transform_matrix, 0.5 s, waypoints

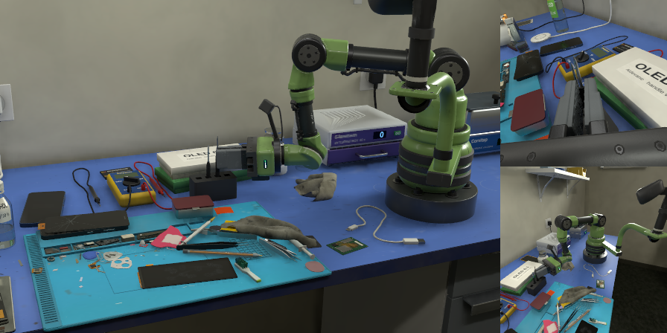R 398 135 86, 93 36 -7, 36 -93 1, 7. Camera -123 1282 529, 35 -87 -34, -92 -38 2
matrix: 0.059 0.358 0.932 0.398 0.034 -0.934 0.356 0.135 0.998 0.010 -0.068 0.086; gripper: 0.007

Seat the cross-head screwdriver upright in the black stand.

matrix: 0.068 0.356 0.932 0.398 0.026 -0.934 0.355 0.136 0.997 0.000 -0.072 0.072; gripper: 0.000
